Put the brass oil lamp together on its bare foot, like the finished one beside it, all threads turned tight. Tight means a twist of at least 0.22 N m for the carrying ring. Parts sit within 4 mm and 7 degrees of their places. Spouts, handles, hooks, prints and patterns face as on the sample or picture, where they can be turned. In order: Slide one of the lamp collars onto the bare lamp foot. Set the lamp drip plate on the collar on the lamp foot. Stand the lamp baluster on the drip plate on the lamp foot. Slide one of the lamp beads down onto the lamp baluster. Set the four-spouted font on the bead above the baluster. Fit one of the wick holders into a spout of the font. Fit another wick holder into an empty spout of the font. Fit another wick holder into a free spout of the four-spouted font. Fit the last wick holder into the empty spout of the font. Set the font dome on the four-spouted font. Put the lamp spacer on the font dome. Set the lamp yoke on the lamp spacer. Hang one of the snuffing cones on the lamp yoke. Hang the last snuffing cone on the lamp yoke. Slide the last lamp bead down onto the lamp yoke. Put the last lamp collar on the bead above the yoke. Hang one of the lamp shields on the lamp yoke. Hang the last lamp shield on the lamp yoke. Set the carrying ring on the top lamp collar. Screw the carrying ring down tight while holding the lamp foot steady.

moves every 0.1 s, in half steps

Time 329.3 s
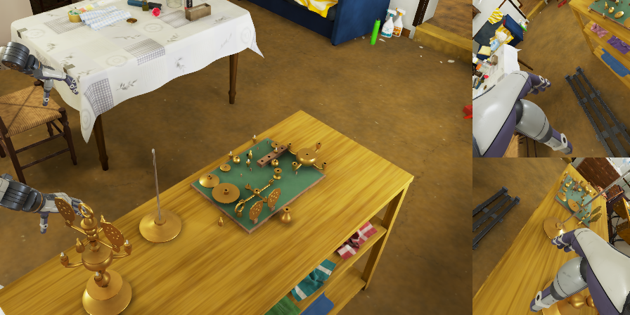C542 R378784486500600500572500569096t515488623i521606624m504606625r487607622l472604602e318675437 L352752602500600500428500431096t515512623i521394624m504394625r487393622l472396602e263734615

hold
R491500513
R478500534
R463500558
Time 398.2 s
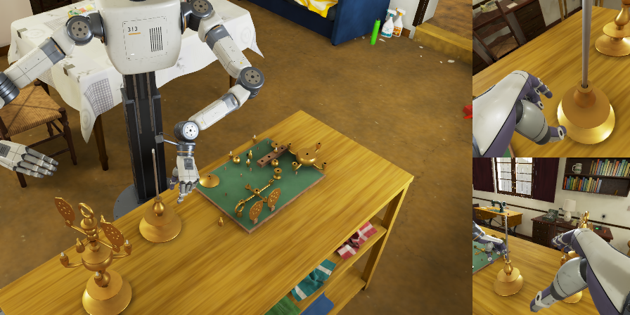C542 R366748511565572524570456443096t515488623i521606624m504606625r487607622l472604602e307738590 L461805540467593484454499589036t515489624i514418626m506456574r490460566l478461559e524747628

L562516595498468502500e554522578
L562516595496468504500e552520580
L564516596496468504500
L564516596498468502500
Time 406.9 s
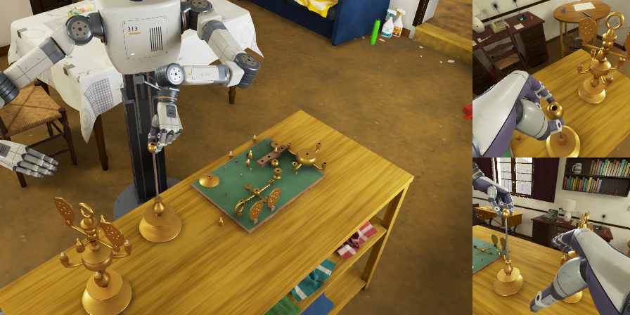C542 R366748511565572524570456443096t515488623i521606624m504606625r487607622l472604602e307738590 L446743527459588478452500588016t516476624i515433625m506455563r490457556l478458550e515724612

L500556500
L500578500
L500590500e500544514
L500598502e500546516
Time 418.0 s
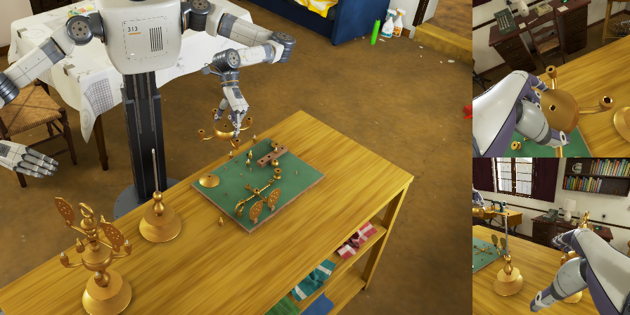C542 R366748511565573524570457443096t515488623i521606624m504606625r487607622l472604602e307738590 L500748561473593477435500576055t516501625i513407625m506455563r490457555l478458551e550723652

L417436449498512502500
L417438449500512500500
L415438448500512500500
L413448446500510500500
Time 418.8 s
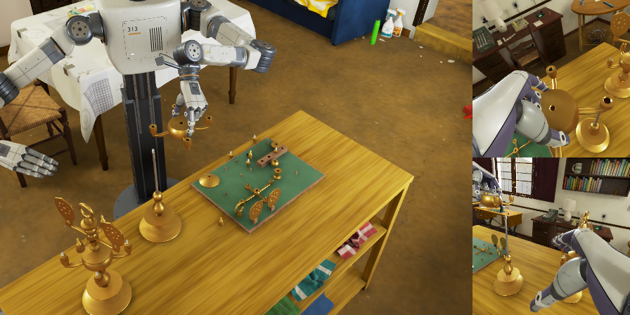C542 R366748511565573524570456443096t515488623i521606624m504606625r487607622l472604602e307738590 L464731538470593481445500584055t515501625i513407625m506455563r490457555l478458551e527714618

L406504443e420490441
L421504451
L440504463
L462500480
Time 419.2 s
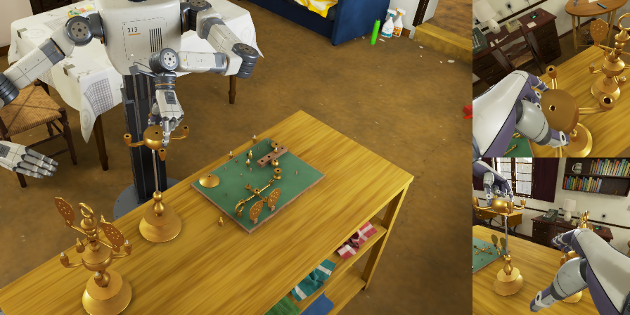C542 R366748511565572524570456443096t515488623i521606624m504606625r487607622l472604602e307738590 L448733528470593481446500584055t515501625i514407625m506455563r490457555l478458551e512712608

L483498492
Lt501468499i504531499
L504496502
hold
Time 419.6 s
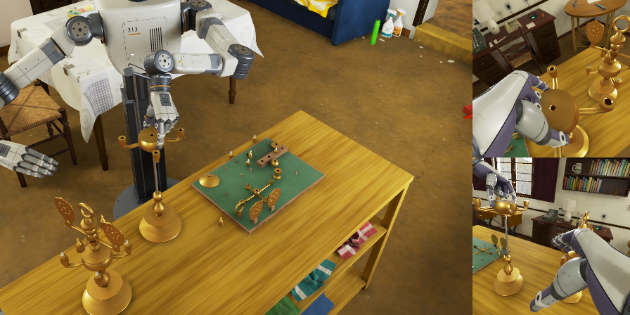C542 R366748511565572524570456443096t515488623i521606624m504606625r487607622l472604602e307738590 L446733527469593480446500584055t514501625i515407626m506455563r490457555l478458551e510712607

hold
hold
hold
hold
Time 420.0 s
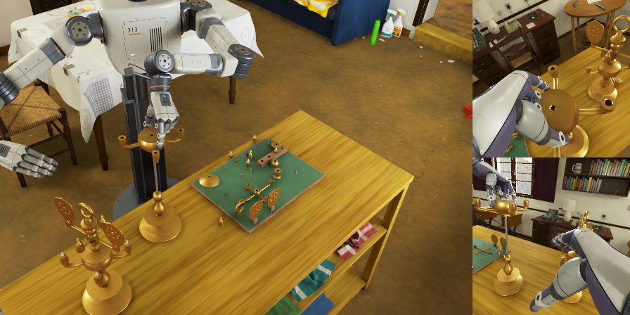C542 R366748511565572524570456443096t515488623i521606624m504606625r487607622l472604602e307738590 L446733527469593480446500584055t514501625i516407626m506455563r490457555l478458551e510712607

hold
L500500504502498500500
L500506504502496500500t504469499
L498512502
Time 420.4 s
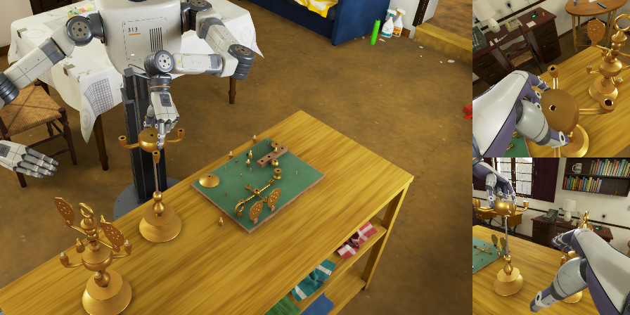C542 R366748511565572524570456443096t515488623i521606624m504606625r487607622l472604602e307738590 L446734527469593481445499583055t514501625i516407626m506455563r490457555l478458551e510713607

L500514502
L500516502
L500522502
L500542502
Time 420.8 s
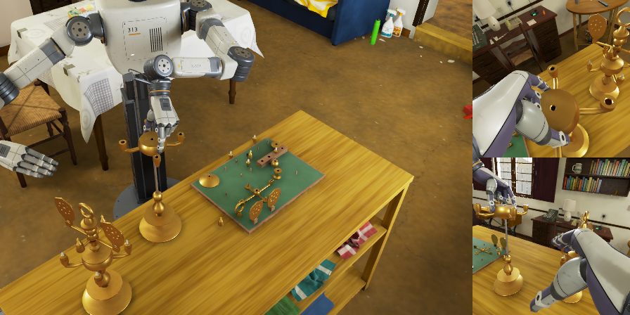C542 R366748511565572524570456443096t515488623i521606624m504606625r487607622l472604602e307738590 L446737527470593481444499583055t515501625i516407626m506455563r490457555l478458551e510715607

L500564502
L500584502e507542511
L500590502e503542510
L500594502e501548512
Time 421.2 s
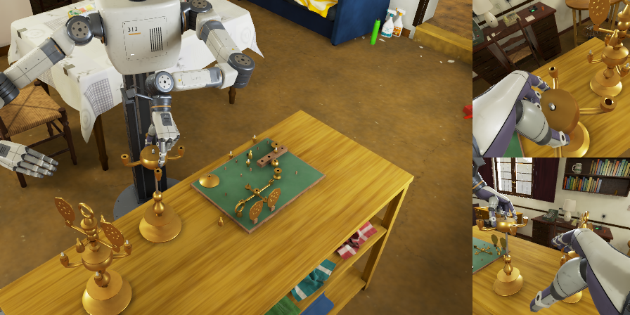C542 R366748511565572524570456443096t515488623i521606624m504606625r487607622l472604602e307738590 L446754527470593481444499583055t515501625i516407626m506455563r490457555l478458551e511723609

L500594502e499550512
L500594502t504468499i500531498e497548512
L500590502e495544511
L500576502e493536509
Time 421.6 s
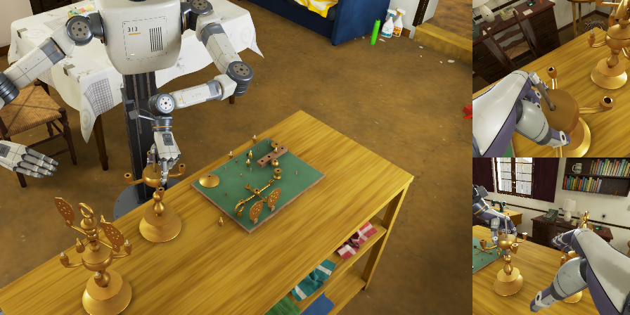C542 R366748511565572524570456443096t515488623i521606624m504606625r487607622l472604602e307738590 L446773527470593481444499583055t516501625i513407625m506455563r490457555l478458551e510733611

L500560502e493528507
L500538502e495518506
L500522502
Lt500468499i504531499
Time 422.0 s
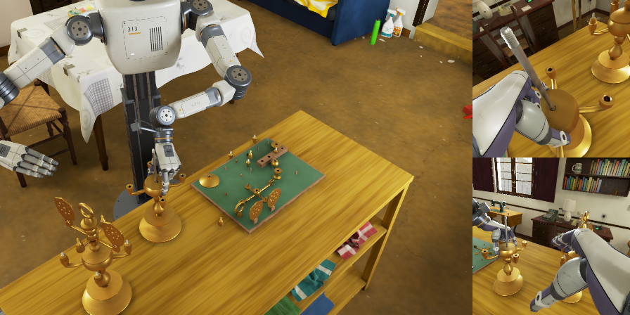C542 R366748511565572524570456443096t515488623i521606624m504606625r487607622l472604602e307738590 L446783527470593481444499583055t517501625i513407625m506455563r490457555l478458551e509738613

hold
hold
L500498502t501484501i501516501
L500496502t501500500i499500500
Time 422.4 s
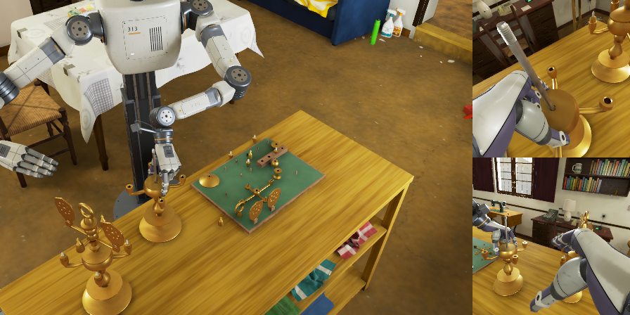C542 R366748511565572524570456443096t515488623i521606624m504606625r487607622l472604602e307738590 L446784527470593481444499583055t515501625i514407626m506455563r490457555l478458551e509738613

Lt501502500i499498500
Lt501504500i499496500
Lt500507499i500493499m500501503r500501502l500501501
Lt499505499i501494499m500501506r500502506l501502505
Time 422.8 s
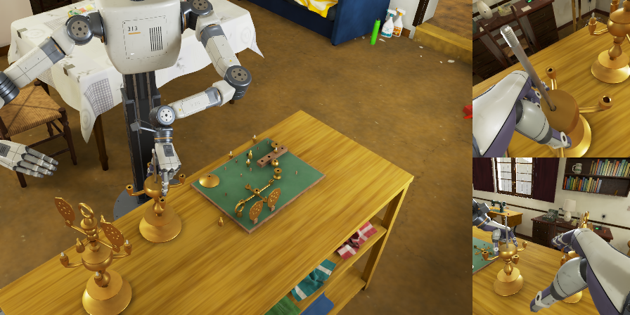C542 R366748511565572524570456443096t515488623i521606624m504606625r487607622l472604602e307738590 L445783527470593480444499583063t516506624i513401625m506456564r490458556l478459551e509738613

Li502497500m500500506r500501505l500501504
Lm500500506l501502504
Li501500500m500500505r500501505l501501504
L502502500r500501505l501500504
